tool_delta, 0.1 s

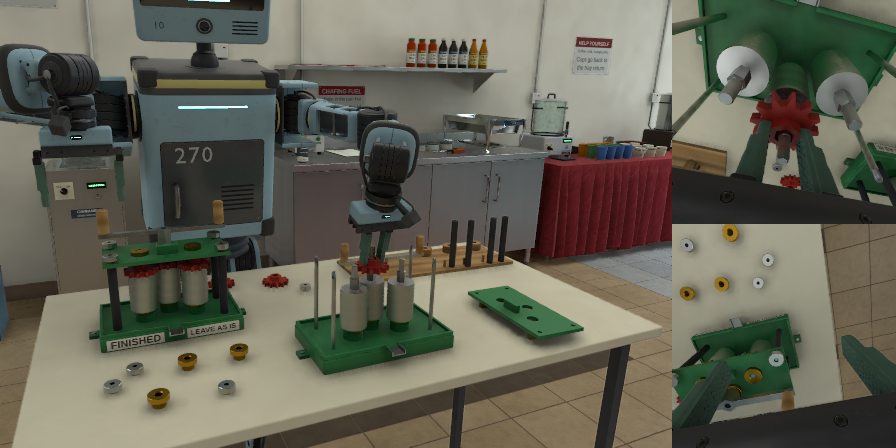R -445 213 930, 0 100 0, -92 1 -39, 110. L 79 354 1035, -10 96 25, -92 0 -39, 27. Base. Camera 540, 0 27 96, 100 -1 0

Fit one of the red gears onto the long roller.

R500500500 L502500506500500500475 B500500500
